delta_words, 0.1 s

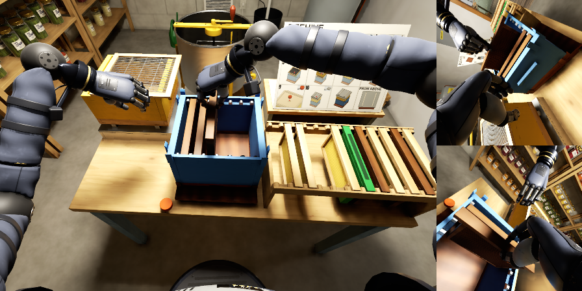R -18 405 440, -1 98 18, -100 -1 4, 7, tips 17 31 125, 17 62 126, 7 45 62, -10 43 56, -22 42 51. L -250 425 449, 1 91 41, -100 0 4, 36, tips 15 -21 125, 21 -72 126, 4 -73 126, -12 -73 122, -27 -75 109. Base. Camera 701, 0 81 59, 100 0 0

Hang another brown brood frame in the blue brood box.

R down 38 near 1 tipaway 0 close 7t503522493i502479492m500500500r500499500l500500500 L right 0t500501500i500500500m500500500l500500500
